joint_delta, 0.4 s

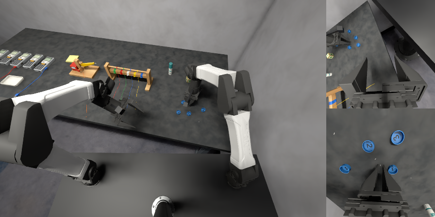R joints 17 50 71 60 91 47, 467 -148 12, 1 -2 -100, 50 87 -2, 12. L joints 9 3 121 55 49 67, 291 119 160, -9 -65 -76, -85 44 -28, 75. Camera 22 1 691, 52 1 -85, 1 -100 0

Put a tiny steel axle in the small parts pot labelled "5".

R500500501492492501488
